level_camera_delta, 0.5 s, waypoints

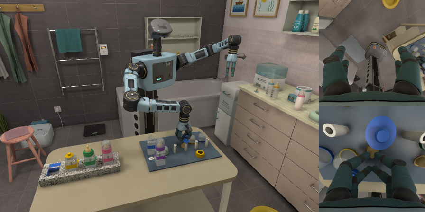R 143 712 1036, 0 100 0, -94 0 -35, 7, tips 19 -11 131, 19 12 131, -19 7 131, -19 -6 131. L 505 388 1404, 0 100 0, -30 0 -95, 112, tips 19 66 131, 19 -66 131, -19 -66 131, -19 66 131. Base. Camera 757, 0 42 91, 100 0 0

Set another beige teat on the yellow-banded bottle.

R497469499500500500493t500508497i500489496m500492496r500507496 L500500500 B500500500
